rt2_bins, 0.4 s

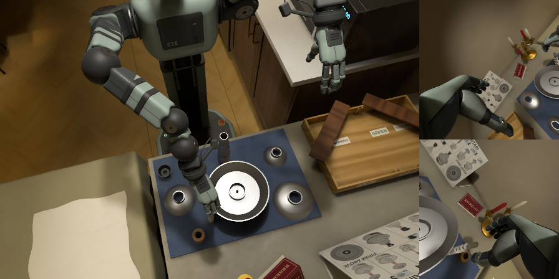R 642 -36 270, 0 0 -100, 97 26 0, 51, tips 12 7 105, 18 71 106, 3 71 105, -11 72 103. L 500 272 561, 0 0 -100, -100 0 0, 81, tips 13 10 103, 18 -89 104, 3 -89 105, -11 -90 102. Base. Camera 900 -66 1113, -47 8 -88, 23 97 -4

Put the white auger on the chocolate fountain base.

0 130 123 127 128 128 128 90 128 128 128 128 128 128 128 128 128 128 128 128 128 128 128 128 128 128 0 128 128 128 128 128 128 128 128 128 128 128 128 128 128 128
